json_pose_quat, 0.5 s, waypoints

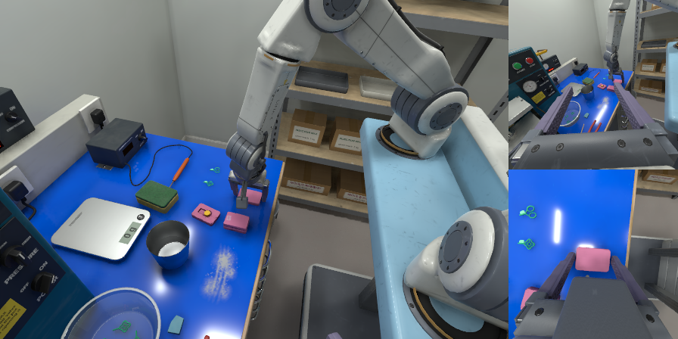R 619 -109 777, 0 -34 -94, -100 1 0, 71. L 494 327 1081, 57 -79 -23, -82 -55 -13, 80. Camera 533 380 1344, 12 -72 -69, -97 -23 7
{"right": {"position": [0.619, -0.109, 0.777], "rotation": [0.124, 0.694, -0.698, 0.123], "gripper": 0.071}, "left": {"position": [0.494, 0.327, 1.081], "rotation": [0.245, 0.672, -0.403, 0.571], "gripper": 0.080}}

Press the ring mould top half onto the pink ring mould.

{"right": {"position": [0.621, -0.108, 0.804], "rotation": [0.119, 0.715, -0.678, 0.122], "gripper": 0.055}}
